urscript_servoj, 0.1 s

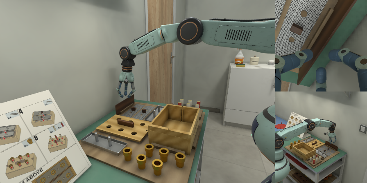R joints -11 68 37 0 61 -7, 723 144 107, 15 4 -99, 94 30 16, 29, tips 0 -23 147, 19 11 146, -19 11 146. Torso joints 314. Base. Camera 42 701 399, 68 -66 -30, -71 -71 -5
servoj([-0.1904, 1.1917, 0.6429, -0.0028, 1.0686, -0.1140])
rq_move(203)
set_thumb([0.000, -0.023, 0.147])
set_index([0.019, 0.011, 0.146])
set_middle([-0.019, 0.011, 0.146])
set_torso([0.314])
set_base([0.000, 0.000, 0.0000])

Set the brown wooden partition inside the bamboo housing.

servoj([-0.1901, 1.2117, 0.6329, -0.0021, 1.0554, -0.1119])
rq_move(201)
set_thumb([0.000, -0.024, 0.146])
set_index([0.020, 0.012, 0.147])
set_middle([-0.020, 0.012, 0.147])
